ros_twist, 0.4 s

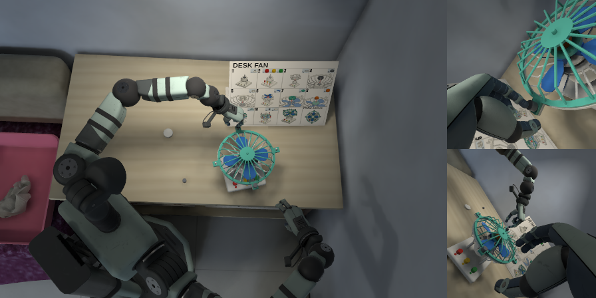R 458 -329 310, 14 36 -92, 33 86 39, 52, tips 13 7 105, 20 72 105, 6 72 105, -8 34 55. L 608 36 193, 0 0 -100, -64 77 0, 12, tips 13 -22 104, 13 -57 106, 5 -36 62, -8 -34 55. Base. Camera 81 -349 1580, 29 23 -93, 72 -70 5

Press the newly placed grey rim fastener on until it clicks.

right_twist: {linear: {x: -0.001, y: 0.000, z: 0.000}, angular: {x: 0.00, y: 0.00, z: 0.00}}
right_gripper: {position: 0.052}
right_thumb: {thumb_x: 0.000, thumb_y: 0.000, thumb_z: 0.000}
right_index: {index_x: 0.000, index_y: 0.000, index_z: 0.000}
right_middle: {middle_x: 0.000, middle_y: 0.000, middle_z: 0.000}
right_ring: {ring_x: 0.000, ring_y: 0.000, ring_z: 0.000}
left_twist: {linear: {x: -0.003, y: -0.002, z: -0.024}, angular: {x: 0.00, y: 0.00, z: 0.00}}
left_gripper: {position: 0.012}
left_thumb: {thumb_x: 0.000, thumb_y: 0.000, thumb_z: 0.000}
left_index: {index_x: 0.000, index_y: 0.000, index_z: 0.000}
left_middle: {middle_x: 0.000, middle_y: 0.000, middle_z: 0.000}
left_ring: {ring_x: 0.000, ring_y: 0.000, ring_z: 0.000}
cmd_vel: {linear: {x: 0.000, y: 0.000}, angular: {z: 0.000}}
